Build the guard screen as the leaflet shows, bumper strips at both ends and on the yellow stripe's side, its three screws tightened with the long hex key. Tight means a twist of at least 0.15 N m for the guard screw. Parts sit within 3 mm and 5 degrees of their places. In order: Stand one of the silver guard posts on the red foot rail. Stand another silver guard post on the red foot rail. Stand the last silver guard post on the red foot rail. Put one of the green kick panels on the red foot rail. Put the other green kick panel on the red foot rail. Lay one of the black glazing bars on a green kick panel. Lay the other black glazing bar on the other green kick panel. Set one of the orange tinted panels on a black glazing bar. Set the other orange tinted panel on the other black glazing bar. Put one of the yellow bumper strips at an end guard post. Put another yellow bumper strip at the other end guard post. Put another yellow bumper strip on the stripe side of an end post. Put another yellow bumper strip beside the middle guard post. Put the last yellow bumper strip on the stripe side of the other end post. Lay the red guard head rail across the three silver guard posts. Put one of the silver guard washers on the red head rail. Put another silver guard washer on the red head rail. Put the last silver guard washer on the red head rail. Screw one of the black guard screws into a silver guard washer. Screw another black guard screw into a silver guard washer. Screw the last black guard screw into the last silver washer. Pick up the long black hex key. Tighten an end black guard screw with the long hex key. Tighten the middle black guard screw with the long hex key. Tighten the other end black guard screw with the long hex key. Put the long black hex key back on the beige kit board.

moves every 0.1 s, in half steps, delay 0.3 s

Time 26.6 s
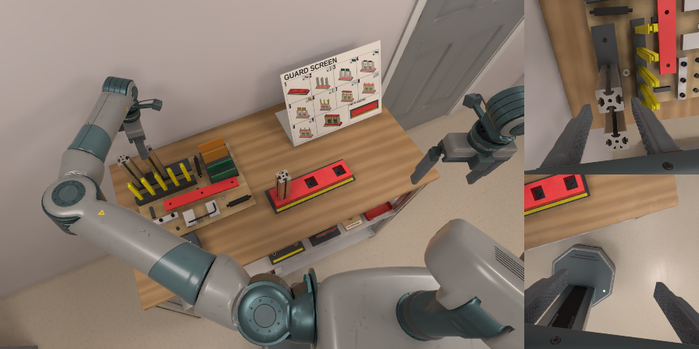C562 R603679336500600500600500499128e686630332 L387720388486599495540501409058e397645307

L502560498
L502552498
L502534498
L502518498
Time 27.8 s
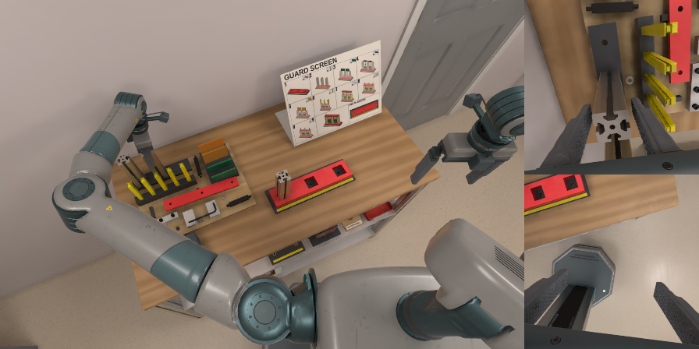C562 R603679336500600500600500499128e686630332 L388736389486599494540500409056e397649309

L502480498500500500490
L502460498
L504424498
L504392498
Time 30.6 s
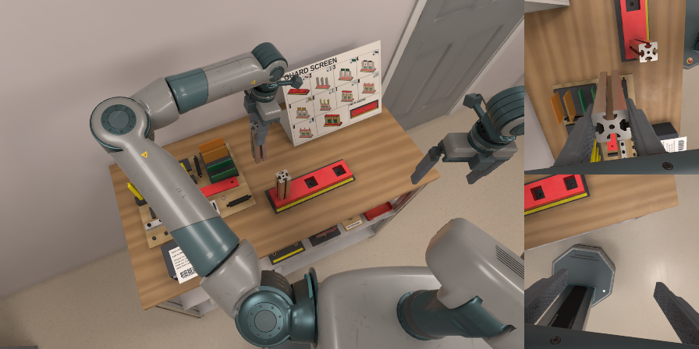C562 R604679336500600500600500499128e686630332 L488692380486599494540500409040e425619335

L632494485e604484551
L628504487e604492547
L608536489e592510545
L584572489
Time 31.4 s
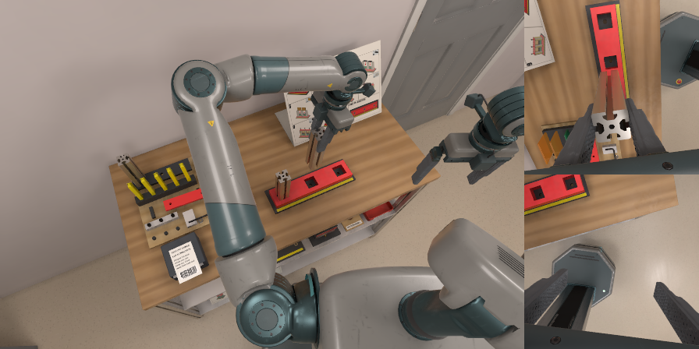C562 R604679336500600500600500499128e686630332 L531699376486599494540500409040e460615353

L496594496e506554518
L498564496
L500532498
hold
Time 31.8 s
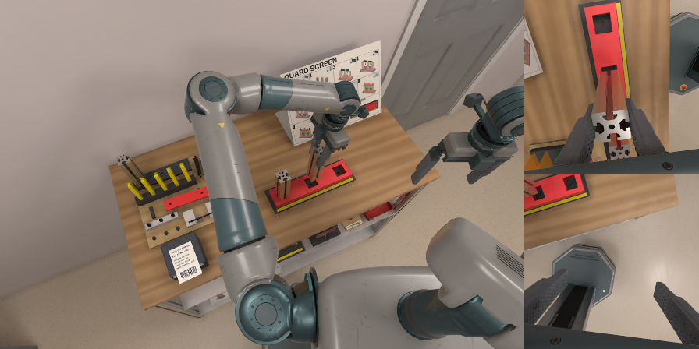C562 R604679336500600500600500499128e686630332 L532721376486599494541500409040e463628359

hold
hold
hold
hold
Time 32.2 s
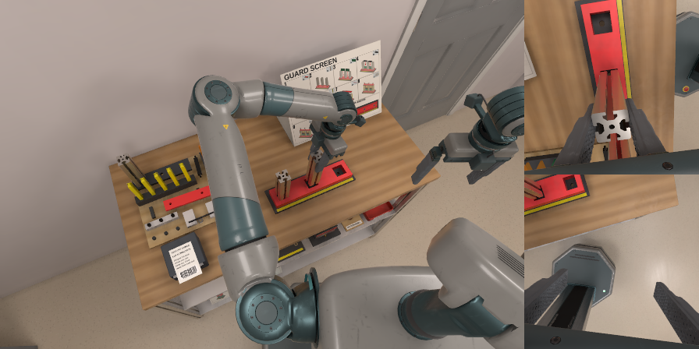C562 R604679336500600500600500499128e686630332 L532728376486599494540500409040e464632360

L496496496
L494498496
hold
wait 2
L502502502492500504500
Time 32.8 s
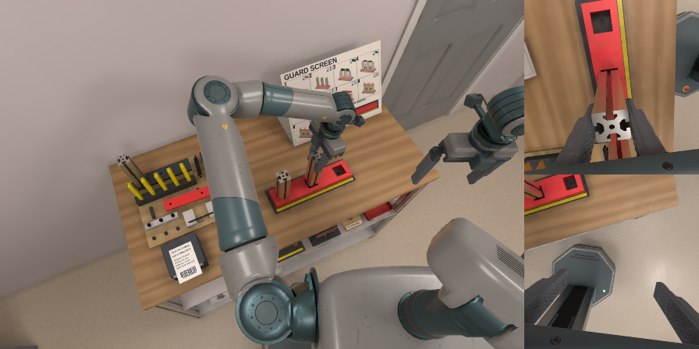C562 R604679336500600500600500499128e686630332 L532728376486599494540500409040e463632360

L504508508484500506500
L506516516480500508500
L506518518482500508500
L504512512488502504500
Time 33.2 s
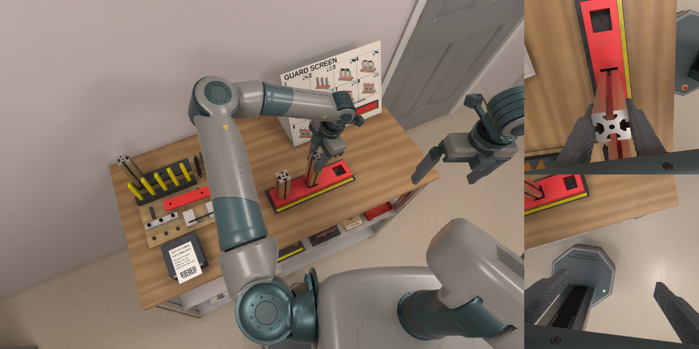C562 R604679336500600500600500499128e686630332 L532729376485598491540498409040e464633360

L502508504
L500500502500500500500
L500498504
L502498508
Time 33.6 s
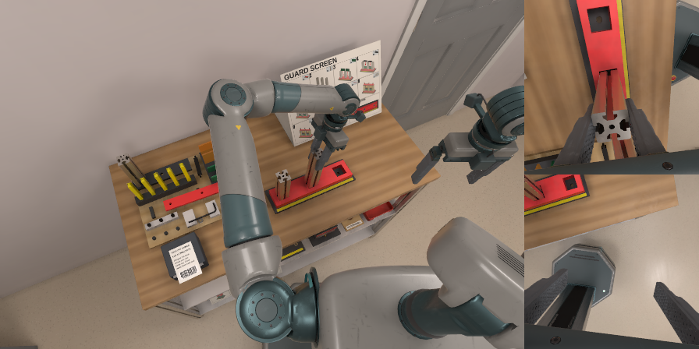C562 R604679337500600500600500499128e686630332 L533732380481596481540489409040e471638363

L502500508
L498500500510500498500
L494502490520500494500
L490504480526500490500
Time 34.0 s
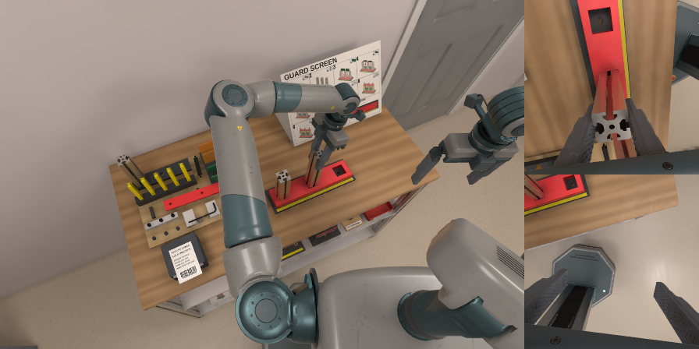C562 R604679336500600500600500499128e686630332 L534732380481596480540489409040e472639363

L490506480526500490500
L492510484518500492500
L494514488510500496500
L496518492
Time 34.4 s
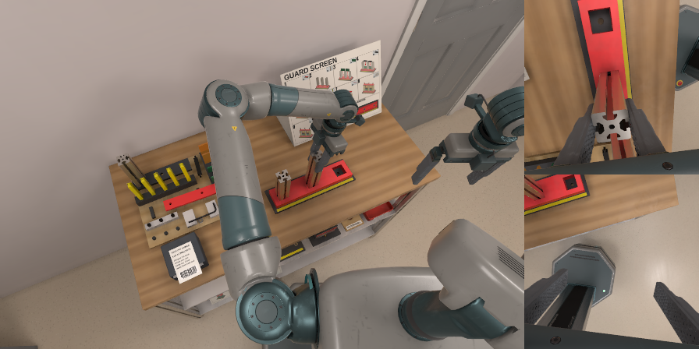C562 R604679336500600500600500499128e686630332 L533733378484598489540496409040e468638362

L496518494
L496514496502500500500
L498510496
hold
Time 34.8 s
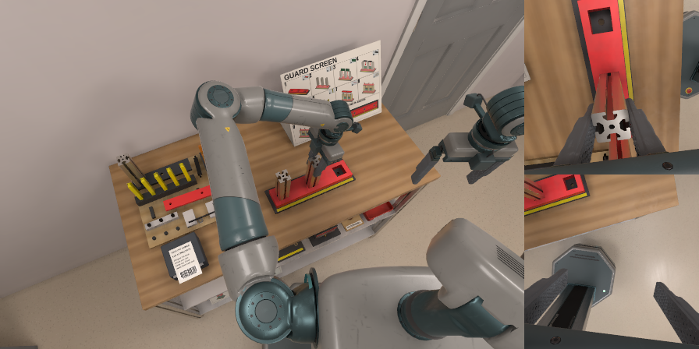C562 R604679336500600500600500499128e686630332 L532736376487599494540500408040e464637361

hold
hold
L498504498500500500518
hold
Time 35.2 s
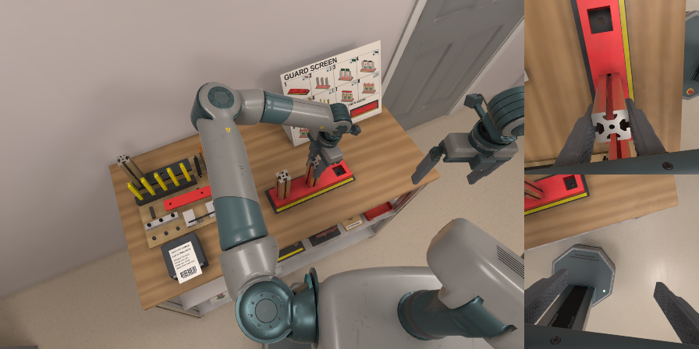C562 R604679336500600500600500499128e686630332 L532738376487599495540501408040e464639362

hold
hold
L498494496
L498480496
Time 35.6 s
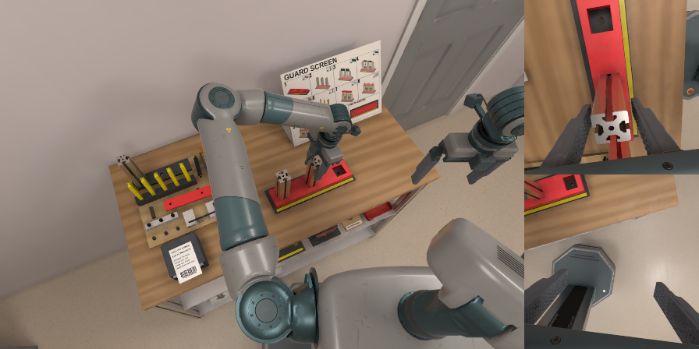C562 R604679336500600500600500499128e686630332 L532739376487599495540500408058e464639362

L498462498e502476496
L498430498e498454490
L492402498
L470390498
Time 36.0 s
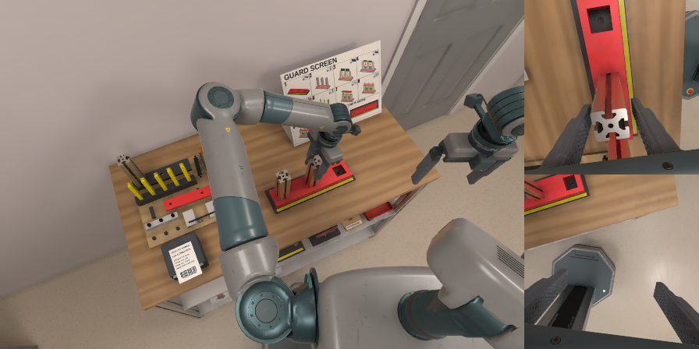C562 R604679336500600500600500499128e686630332 L532737376487599495540501408058e464639361

L442398498
L410430499
L384464499
L372488501e396502449
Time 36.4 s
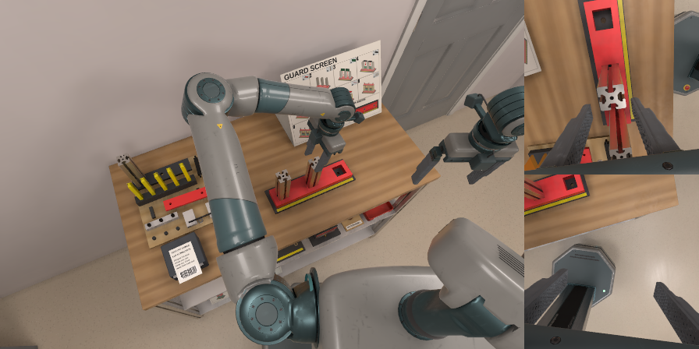C562 R604679336500600500600500499128e686630332 L529720376487599495540501408058e461629358

L368498501e398508445
L368502501e406510443
L370504499
L370504499
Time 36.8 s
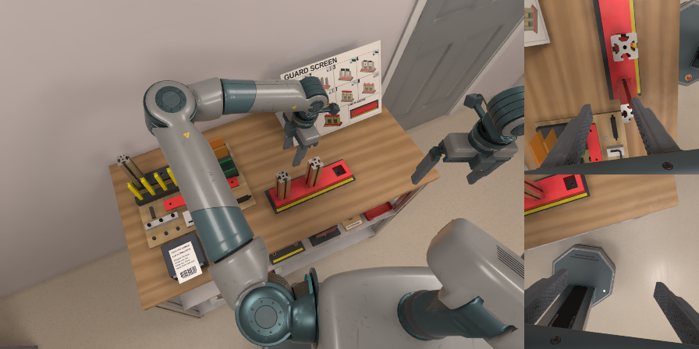C562 R604679336500600500600500499128e686630332 L509714376487599495540501408058e444625350

L370502499
L368502501
L370502501e430520432
L370502501e438516432
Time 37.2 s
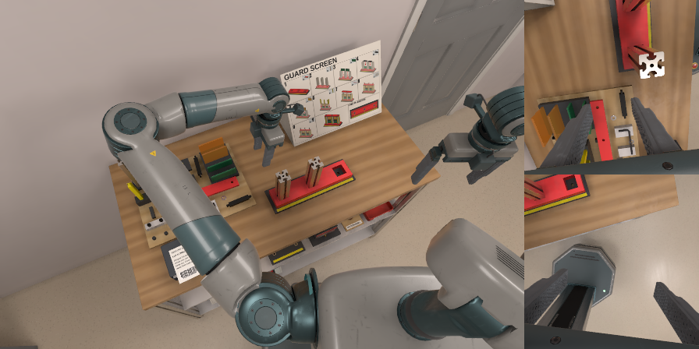C562 R604679336500600500600500499128e686630332 L485715377487599495540500408058e425627338

L372502501
L370502499
L370502501
L370502499
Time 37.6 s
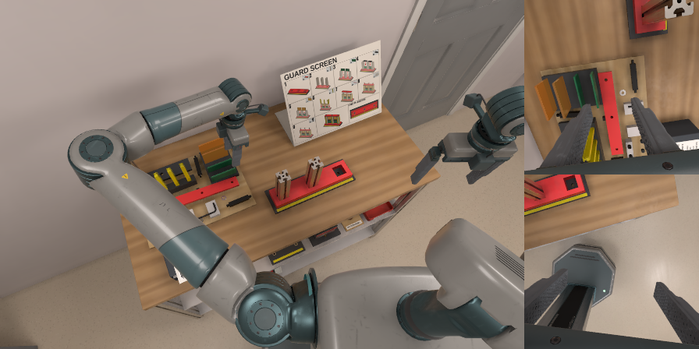C562 R603679336500600500600500499128e686630332 L461715378487599495540500408058e411631325

L372502501e466522448
L372502499e472516452
L372502501e476514456
L372502501
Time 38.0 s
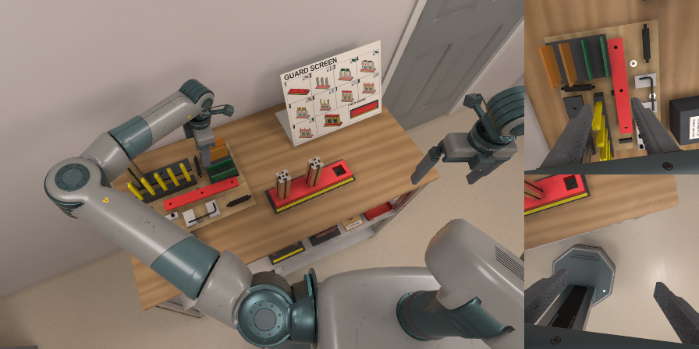C562 R603679336500600500600500499128e686630332 L438716378488599495540500408058e401637312

L372502501
L372502501
L372502501
L372500501e496504494
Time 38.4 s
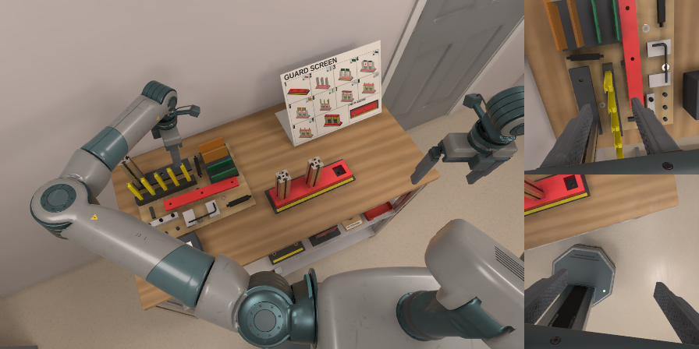C562 R603679336500600500600500499128e686630332 L414717379488599494540500408058e396640303

L372500501
L376500501
L384502501
L412508501
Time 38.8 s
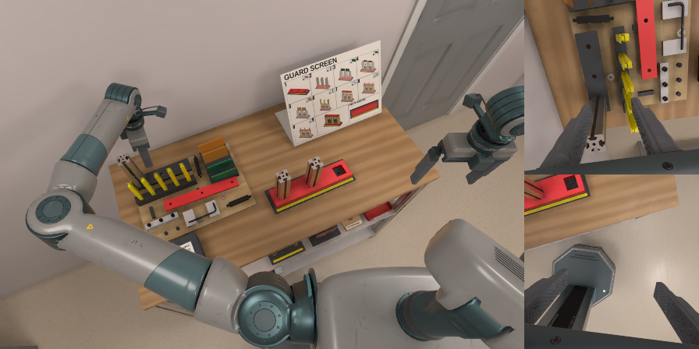C562 R603679336500600500600500499128e686630332 L390718379488599494540500408058e393643298

L444512500
L476510500
hold
hold
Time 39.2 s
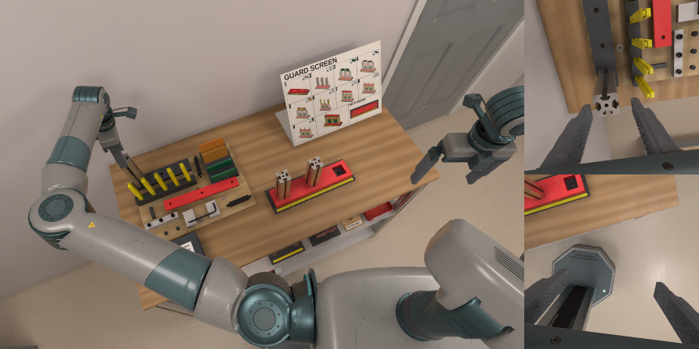C562 R603679336500600500600500499128e686630332 L371719380488599494540500408058e393644299

L502496498500500502500
hold
hold
hold
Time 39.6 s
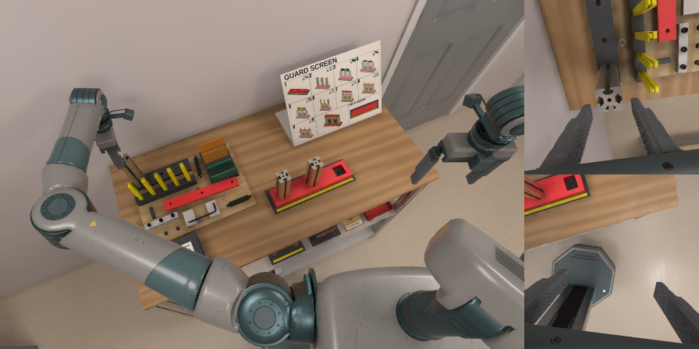C562 R603679336500600500600500499128e686630332 L369720380487599495540500408058e393645300

L506496498
L508496500
hold
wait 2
L502508498
